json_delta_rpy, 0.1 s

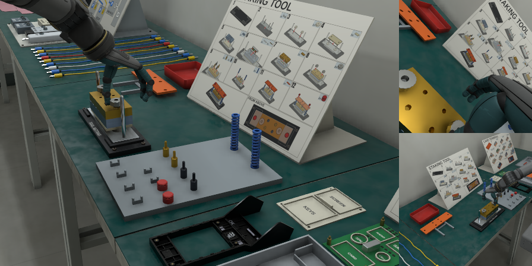R 461 13 88, 0 0 -100, 100 -1 0, 64, tips 13 -1 104, 18 76 105, 3 76 106. Base. Camera 176 -869 434, 42 81 -42, 89 -46 1

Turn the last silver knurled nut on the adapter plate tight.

{"arm": {"position": {"x": 5.9, "y": -0.6, "z": -0.5}, "grip": 0.61}}
